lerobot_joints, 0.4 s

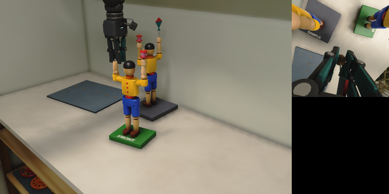R joints 149 13 -6 95 -10 -52 86, 766 -389 266, 0 0 -100, -100 3 0, 17. Torso joints 581. Base. Camera -172 -1106 598, 78 49 -39, 52 -85 -3
{"j1.pos": 148.6, "j2.pos": 13.3, "j3.pos": -5.6, "j4.pos": 94.9, "j5.pos": -10.2, "j6.pos": -52.5, "j7.pos": 85.9, "grip.pos": 15, "t1.pos": 580.5, "forward.pos": 0.0, "left.pos": 0.0, "turn_left.pos": 0.0}

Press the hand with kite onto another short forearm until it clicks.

{"j1.pos": 159.5, "j2.pos": 16.3, "j3.pos": -10.6, "j4.pos": 101.3, "j5.pos": -13.4, "j6.pos": -56.1, "j7.pos": 81.9, "grip.pos": 9, "t1.pos": 580.9, "forward.pos": -0.1, "left.pos": 0.2, "turn_left.pos": 0.0}
